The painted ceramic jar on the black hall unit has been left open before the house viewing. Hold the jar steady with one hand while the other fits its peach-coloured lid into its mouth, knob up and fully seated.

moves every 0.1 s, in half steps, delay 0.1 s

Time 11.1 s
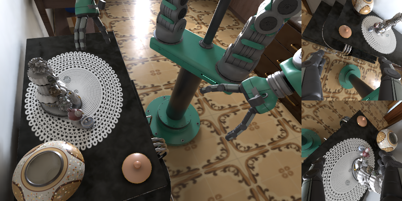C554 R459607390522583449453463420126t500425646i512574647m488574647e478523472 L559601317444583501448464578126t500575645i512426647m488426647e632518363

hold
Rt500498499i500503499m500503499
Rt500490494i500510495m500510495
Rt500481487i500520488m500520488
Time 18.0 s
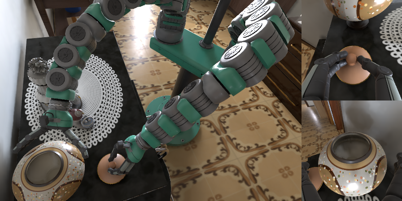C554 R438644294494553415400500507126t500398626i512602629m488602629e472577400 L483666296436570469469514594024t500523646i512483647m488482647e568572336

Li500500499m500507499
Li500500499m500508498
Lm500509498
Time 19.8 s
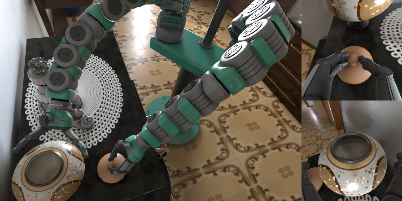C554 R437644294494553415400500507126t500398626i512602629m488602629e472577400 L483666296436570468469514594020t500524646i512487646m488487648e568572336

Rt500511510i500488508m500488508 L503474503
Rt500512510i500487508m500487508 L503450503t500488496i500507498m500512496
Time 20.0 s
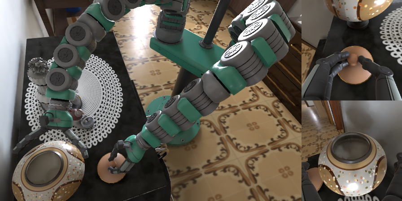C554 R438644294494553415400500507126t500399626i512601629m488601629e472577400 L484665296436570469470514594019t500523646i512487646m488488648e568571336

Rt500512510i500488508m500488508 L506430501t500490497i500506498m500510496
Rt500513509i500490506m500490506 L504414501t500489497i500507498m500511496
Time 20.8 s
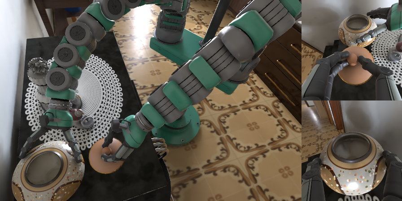C554 R438644294495553415400500507126t500417641i512580643m488587639e472577400 L480628295436570469469514594019t500523645i512486646m488488648e568545347

Rt500508504 L425432479
L412458480
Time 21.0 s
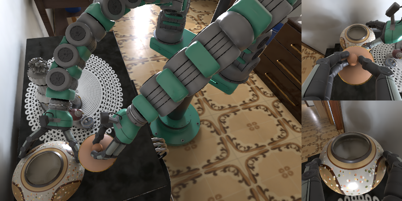C554 R438644294494553415400500507126t500417641i512580642m488586639e472577400 L474619293436570469469513594019t500523645i512486646m488488648e563541349

L406478479
L404500478498500501500
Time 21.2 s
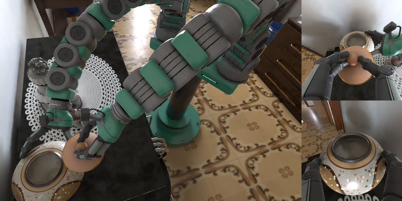C554 R438644294494553415400500507126t500418642i512578644m488586640e472577400 L464614291436571470470513594019t500523645i512486646m488488648e555542349

L407520477
L419538480
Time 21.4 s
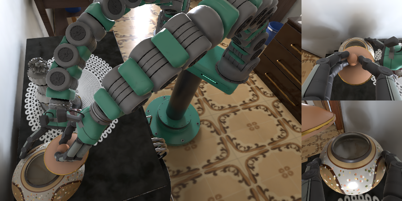C554 R438644294494553415400500507126t500418642i512578644m488586640e472577400 L456613290436571470470513594019t500523645i512486646m488488648e546547349

L436540482
L458536485e460558496
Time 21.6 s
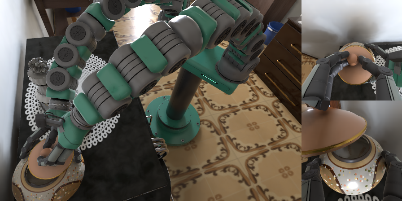C554 R438644294494553415400500507126t500418642i512578644m488585640e472577400 L444617287436571470470514594019t500523645i512486646m488488648e537555347

L475530492e475542500
L488514497
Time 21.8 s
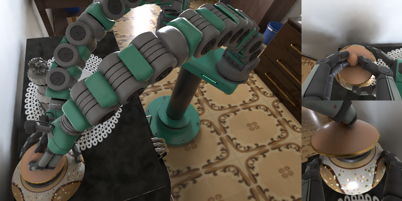C554 R438643294494553415400500507126t500418642i512578644m488585640e472577400 L439621286436571470470514594019t500523645i512486646m488488648e532562347

hold
L500502500
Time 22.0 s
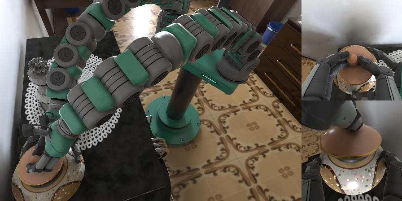C554 R438643294494553415400500507126t500418642i512578644m488585640e472577400 L438623285436570469470514594019t500523645i512486646m488488648e531564347

hold
hold
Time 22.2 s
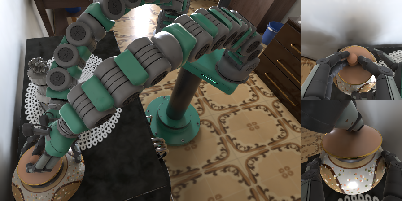C554 R438643294494553415400500507126t500418642i512578644m488585640e472577400 L438623285436570469470514594019t500523645i512486646m488488648e531564347

Li500510496m500512495
L501502496496500499500
L502506492490500500500
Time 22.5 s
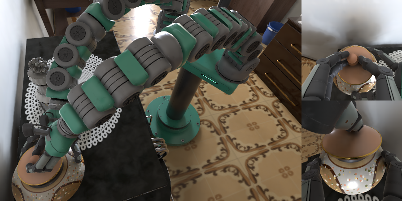C554 R438643294494553415400500507126t500418642i512578644m488585640e472577400 L438623285436570469470514594019t500523645i512486646m488488648e531564347

L503512495490500500500
L502518499492500500500
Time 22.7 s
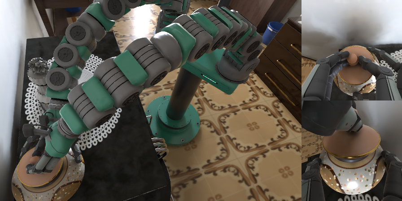C554 R438643294494553415400500507126t500418642i512578644m488585640e472577400 L438624284436569467470517594019t500523645i512487646m488488648e531564347

Rt500506503i500498501m500492504 L500518500494500500500
L500518500
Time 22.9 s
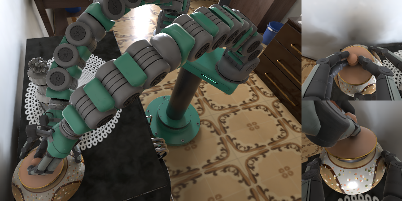C554 R438643294494553415400500507126t500418642i512578644m488585640e472577400 L438626284436568464470520593019t500523645i512487646m488488648e531564348

L500514498
L500514500
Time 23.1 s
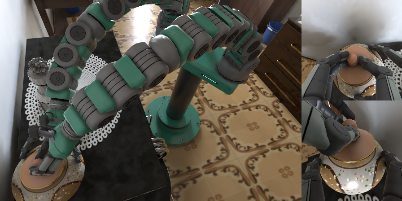C554 R438643294494553415400500507126t500418642i512577644m488585640e472577400 L438628284436568464470522593019t500523645i512487646m488488648e530565348

L500510500
L500504502
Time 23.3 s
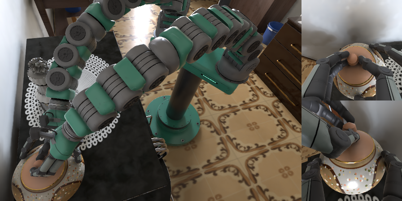C554 R438643294494553415400500507126t500418642i512577644m488585640e472577400 L438629284436567463470522593019t500523645i512486646m488488648e530566348

hold
hold
hold
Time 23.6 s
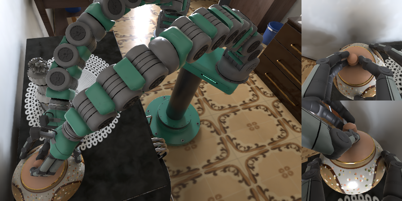C554 R438643294494553415400500507126t500418642i512577644m488585640e472577400 L438629284436567463470522593019t500523645i512487646m488488648e530566348

Rt500503501m500496502 Lt500493498i500505498m500506498
Rt500501500i500500501m500500501 Lt500501500i500501500m500501500
Rt500499499i500501499m500501499 Li500499500m500499500
Rt500498499i500502499m500501499 Lt500501500i500498500m500498500
Rt500497499i500502498m500502498 Lt500501500i500497500m500497500
Rt500497498i500503498m500503498 Lt500503500i500497500m500497500
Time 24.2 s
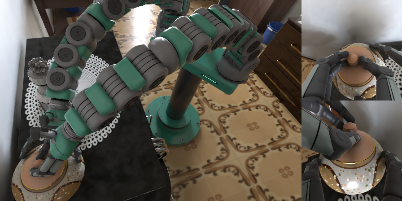C554 R438644294494553415400500507126t500417641i512579644m488587639e472577400 L438629284436567463470522593022t500525646i512485646m488487648e530566348

Rt500492494i500510493m500508494 Lt500508500i500489500m500487499
Rt500488490i500515490m500511492 Lt500513500i500486500m500480498
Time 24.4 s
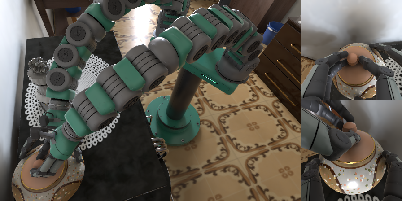C554 R438644294494553415400500507126t500415640i512580643m488588638e472577400 L438630284436567463470522593024t500525646i512483646m488485648e530566348

Rt500490492i500514491m500507495 Lt500514500m500484499
Rm500502498 Lt500511499m500492499
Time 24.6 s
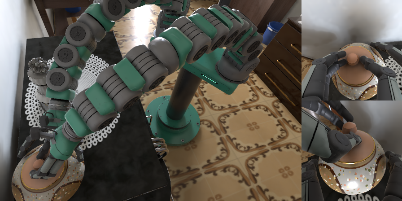C554 R438644294494553415400500507126t500409636i512587638m488594635e472577400 L438630284436568463470522593038t500531646i512476646m488477647e530566348

Lt500505499i500497500m500498500
Lt500497500
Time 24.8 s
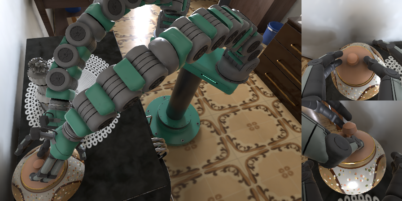C554 R438644294494553415400500507126t500404631i512594634m488597632e472577400 L438630284436568464470522593053t500539645i512470646m488468646e530566348

Lt500494500
Lt500493500
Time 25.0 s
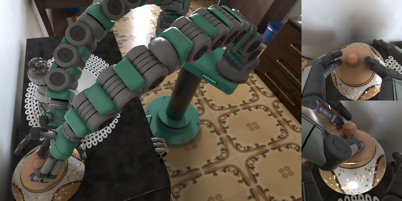C554 R438644294494553415400500507126t500404631i512595633m488595633e472577400 L438630284436568464470522593055t500541645i512470646m488468646e530566348

Lt500494500
hold
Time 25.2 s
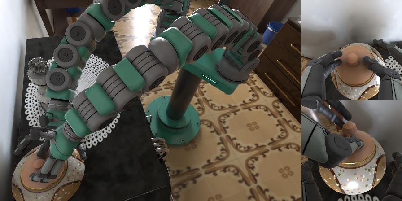C554 R438644294494553415400500507126t500403631i512596633m488595633e472577400 L438630284436568463470522593050t500536645i512469646m488468646e530566348

hold
hold
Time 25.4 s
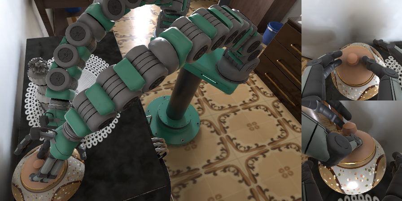C554 R438644294494553415400500507126t500403631i512596633m488595633e472577400 L438630284436568463470522593047t500532645i512469646m488468646e530566348

R501498504 L504496501
R501492513 L511488505
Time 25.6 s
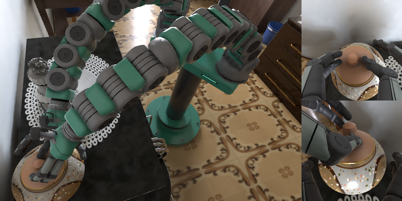C554 R438644294495553415400500507126t500403631i512596633m488595633e472577400 L438630284436568464470522593046t500532645i512469646m488468646e530566348

R500482525 L520476511
R501470537 L529462518
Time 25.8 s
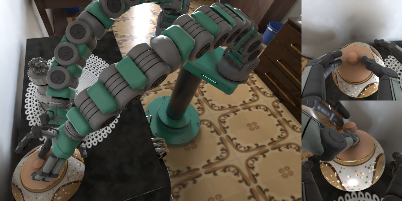C554 R438643295495553415400500507126t500403631i512596633m488595633e472576401 L439629285436568463470522593046t500532645i512469646m488468646e531564348

R502458548 L538450522
R505450555 L545440526
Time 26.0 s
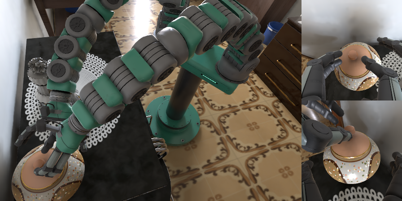C554 R438639301494553415400500507126t500403631i512596633m488595633e470573406 L443624287436567463470522593046t500532645i512469646m488468646e535559349

R501442552 L544432523
R501452544 L538442520
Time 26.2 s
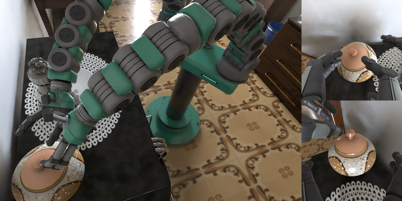C554 R439633307494552415400500507126t500403631i512596633m488595633e468567413 L448616290436567463470522593046t500532645i512469646m488468646e540552351

R500456531 L527450515
R503472519 L518468509
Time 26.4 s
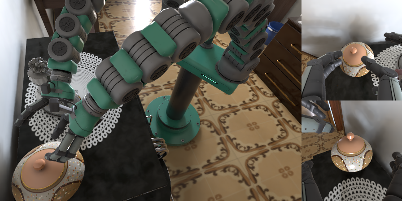C554 R438627311494552415400500507126t500403631i512596633m488595633e467561419 L452610292436567463470522593046t500532645i512469646m488468646e545546353

R499484512 L511480505
hold
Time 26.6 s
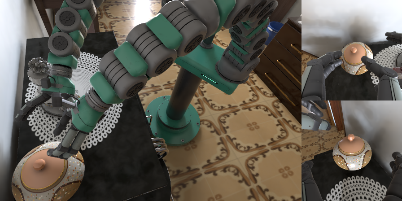C554 R439625313494553415400500507126t500403631i512596633m488595633e467558421 L454607293436567463470522593046t500532645i512469646m488468646e547543354

hold
R500498500
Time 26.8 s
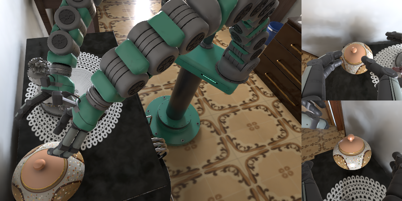C554 R439625313494553415400500507126t500403631i512596633m488595633e467557422 L454606293436567463470522593046t500532645i512469646m488468646e548542355

R500498500
hold
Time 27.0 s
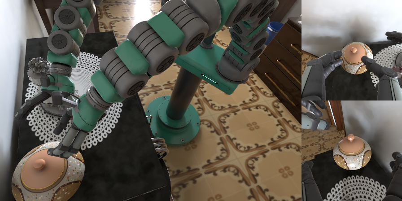C554 R439625313494553415400500507126t500403631i512596633m488595633e467557422 L454607293436568463470522593046t500532645i512469646m488468646e548542355

hold
hold
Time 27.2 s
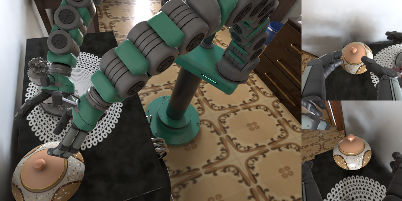C554 R439625313494553415400500507126t500403631i512596633m488595633e467557422 L454607293436568463470522593046t500532645i512469646m488468646e548542355

hold
hold
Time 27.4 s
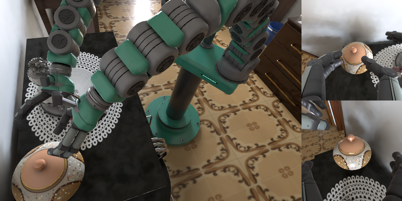C554 R439625313494553415400500507126t500403631i512596633m488595633e467557422 L454607293436568463470522593046t500532645i512469646m488468646e548542355

hold
hold
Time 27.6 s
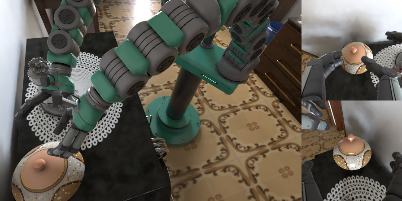C554 R439625313494553415400500507126t500403631i512596633m488595633e467557422 L454607293436568463470522593046t500532645i512469646m488468646e548542355

done
